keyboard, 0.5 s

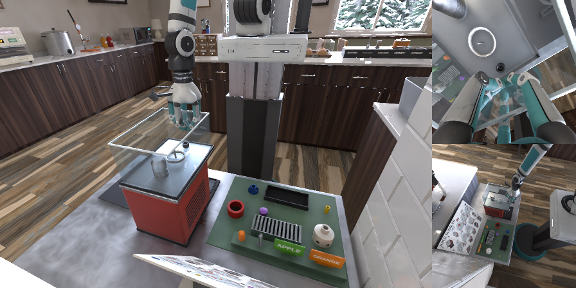R -112 306 610, -3 99 -10, 34 10 93, 3, tips 0 -8 140, 10 -5 142, 5 9 143, -6 9 143, -10 -5 142. Base. Camera 576, -2 53 85, 100 4 0

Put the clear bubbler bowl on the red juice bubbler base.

> r1 z36 thumb 0 -22 9 index 31 -9 15 middle 19 27 16 ring -19 26 16 little -29 -9 15
